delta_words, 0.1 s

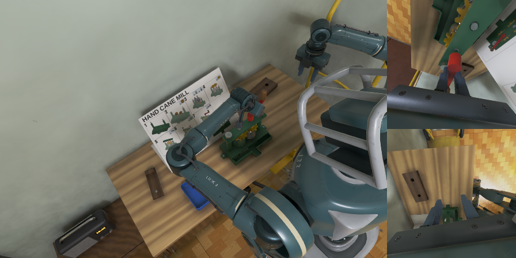R 356 797 771, 0 100 0, 70 0 -71, 45. L 135 869 667, 31 87 37, -77 0 64, 15. Base. Camera 1053, -11 82 56, 99 14 0

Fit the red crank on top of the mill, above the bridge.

R right 0 L down 3 tipaway 0 close 15
